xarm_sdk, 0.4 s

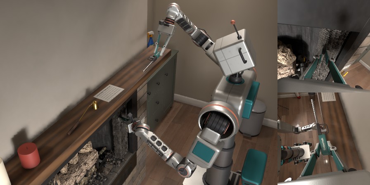R 525 -13 1462, 11 50 -86, 99 2 14, 28. L 701 174 999, 84 -46 -28, -48 -88 0, 13. Camera -143 1505 2221, 40 -74 -54, -88 -47 0
right.set_servo_cartesian([525.0, -12.6, 1462.5, 170.8, -29.5, 95.5])
right.set_gripper_position(163)
left.set_servo_cartesian([700.6, 174.2, 999.1, 179.8, -73.9, -28.2])
left.set_gripper_position(79)

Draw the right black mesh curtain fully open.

right.set_servo_cartesian([525.6, -12.6, 1462.5, 170.8, -29.6, 95.5])
right.set_gripper_position(0)
left.set_servo_cartesian([701.7, 165.1, 999.1, 179.9, -73.9, -28.6])
left.set_gripper_position(0)
